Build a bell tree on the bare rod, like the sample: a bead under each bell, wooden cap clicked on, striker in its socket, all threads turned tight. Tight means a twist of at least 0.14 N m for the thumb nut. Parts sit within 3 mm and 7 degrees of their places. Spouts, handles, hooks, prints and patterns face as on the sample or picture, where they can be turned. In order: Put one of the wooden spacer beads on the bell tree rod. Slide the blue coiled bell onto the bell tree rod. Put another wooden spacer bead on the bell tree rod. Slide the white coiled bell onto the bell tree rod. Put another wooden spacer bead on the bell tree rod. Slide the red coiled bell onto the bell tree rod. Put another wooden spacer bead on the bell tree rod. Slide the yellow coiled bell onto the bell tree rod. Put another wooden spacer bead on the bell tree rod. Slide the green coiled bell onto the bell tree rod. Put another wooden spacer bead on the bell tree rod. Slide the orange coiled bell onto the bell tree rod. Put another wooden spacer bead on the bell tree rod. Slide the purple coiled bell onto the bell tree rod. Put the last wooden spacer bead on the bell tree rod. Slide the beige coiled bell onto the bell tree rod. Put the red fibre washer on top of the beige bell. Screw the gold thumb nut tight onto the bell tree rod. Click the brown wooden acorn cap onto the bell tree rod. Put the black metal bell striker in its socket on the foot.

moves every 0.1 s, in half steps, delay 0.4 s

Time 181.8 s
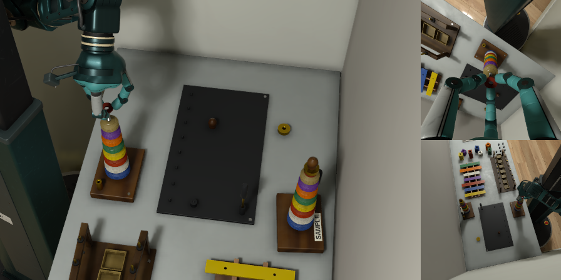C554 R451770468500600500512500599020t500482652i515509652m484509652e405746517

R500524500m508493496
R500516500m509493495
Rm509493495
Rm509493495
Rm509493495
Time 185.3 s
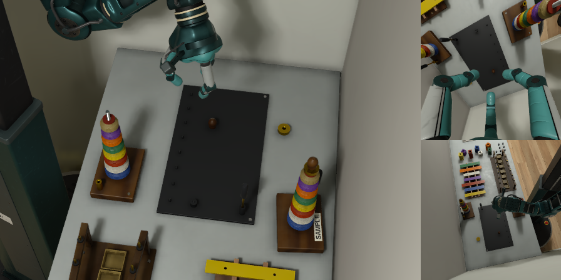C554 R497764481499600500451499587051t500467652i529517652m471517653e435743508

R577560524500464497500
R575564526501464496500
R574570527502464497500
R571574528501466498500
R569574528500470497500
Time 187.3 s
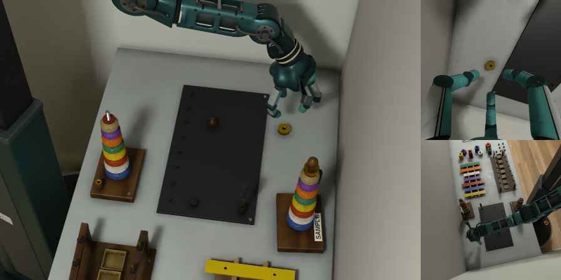C554 R546806500500600500404500528051t500467652i529517652m471517653e467728509

R502530501e496544502
R500514500e494532501
hold
hold
hold
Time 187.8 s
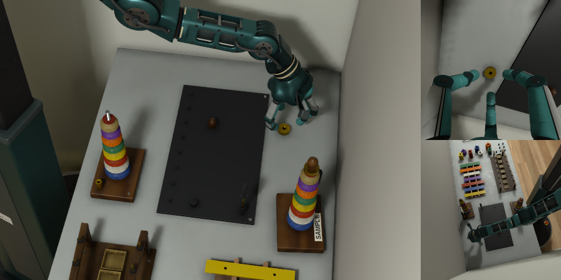C554 R546818500500600500404500528051t500467652i529517652m471517653e467738509

hold
R500516500t500502500i498499500m503498500
R500530500t500504500i496498500m505497500
R500534500
R502530501t500504500i496498500m505497500
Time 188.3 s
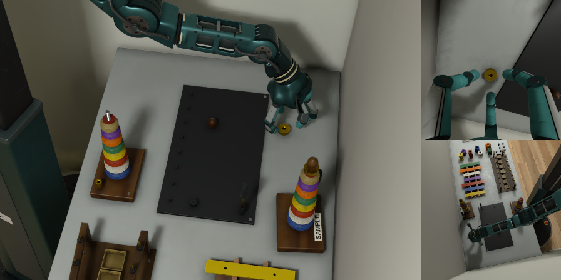C554 R546820500500600501404500528051t500467652i529517652m471517653e466742509

R500520500t500504500i496498500m505497500
R499510502t500504500i496498500m505497500
Rt500504500i496498500m505497500
Rt500504500i496498500m505497500
Rt500504500i496498500m505497500
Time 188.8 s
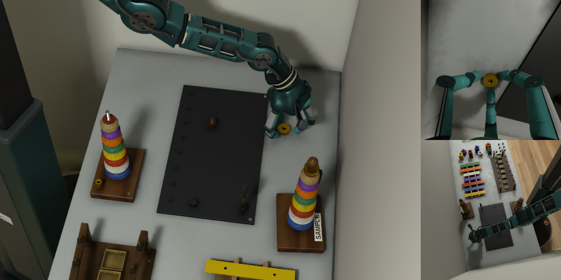C554 R546826500500600500404500528042t500471652i526515652m475514653e471738508

Rt500504500i496498500m505497499
Rt500502500i496498500m501499499
Rt500501500i499499500m502499499
Rt500503498i495497497m506496497
Rt500506497i492495496m510494495
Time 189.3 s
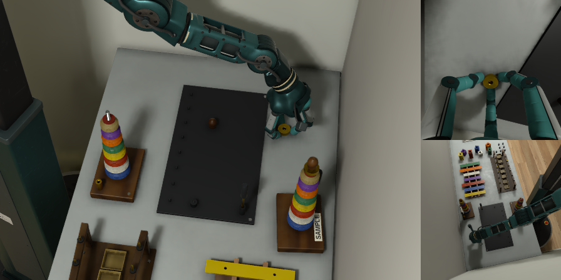C554 R546827500500600501404500528028t500477652i520512652m482510653e472738508

Rt500505498i494496497m508495497
hold
Rm507496497
hold
hold
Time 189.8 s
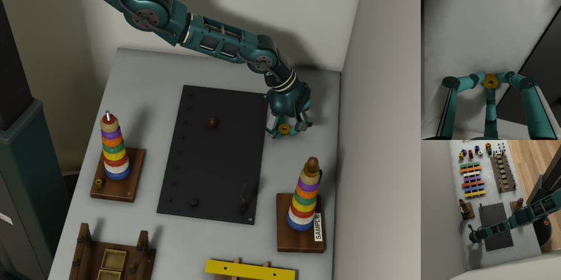C554 R546827500500600501404500528025t500478652i518511652m484509652e472738508

R500494500e502494501
R500482500e502480501
R500464500e500466500
R500452500e494462501
R498448499e490466500
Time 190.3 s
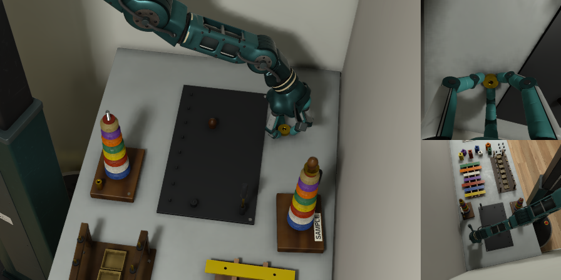C554 R546827500500600501404500528024t500478652i518511652m484509653e472738508

R498452499e492466501
R500460500e502458501
R499476502e512452501
Re510472500
R500500500
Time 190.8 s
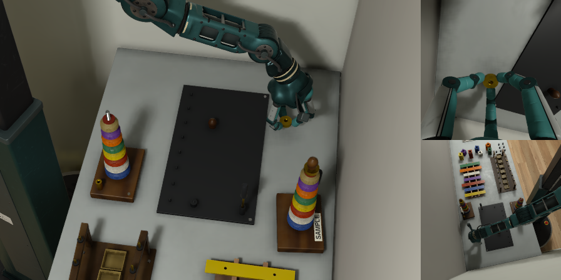C554 R546818500500600500404500528024t500478652i518511652m484509653e471730508

hold
hold
hold
R488494496500502500500
R474486491500506500500
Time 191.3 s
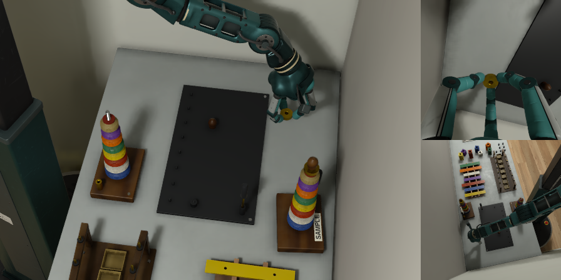C554 R546812500500600501404500528024t500478652i518511652m484509653e472722508

R455478484500510500500t500505498m506495497
R439470478498514499500m506495497
R427464474500518500500i494496497m507495496
R423458470500524500500t500506498i493495497m508494496
R417454468499526502500t500507497i492495496m509493495
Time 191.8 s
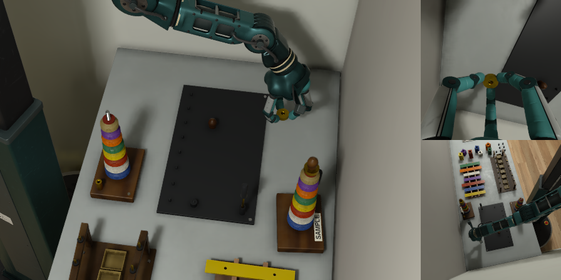C554 R543811499500600501405500530024t500478652i518511652m484509653e466727508

R417454468499528502500i492494496m509493495
R417452468500530500500i492494496m509493495
R417452468500532500500i492494496m509493495
R417452468499534502500i492494496m509493495
R418452469500534503500i492494496m509493495
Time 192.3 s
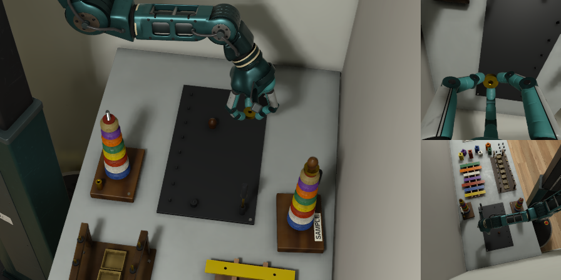C554 R522800492500600500412500548024t500478652i518510652m484509652e443740508

R417450471500532503500i492494496m509493495
R417450471499532502500i492494496m509493495
R417452471499532502500i492494496m509493495
R417452471500532500500i492494496m509493495
R417452471500530500500i492494496m509493495
